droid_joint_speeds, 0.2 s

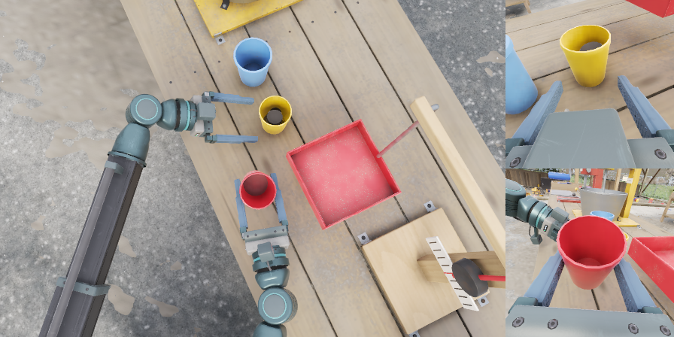R joints -4 66 85 74 -27 104, 806 -19 113, 86 49 -12, 50 -87 0, 61. L joints 5 192 219 63 -72 -82, 951 47 39, 39 -82 -43, -90 -43 -1, 80. Torso joints 314. Camera 654 -69 939, 21 8 -97, 34 -94 0

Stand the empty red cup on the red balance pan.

[0.00, 0.001, 0.001, -0.01, 0.00, 0.01, 0.33, 0.00, 0.001, 0.001, 0.00, 0.00, 0.00, 0.00, 0.007]
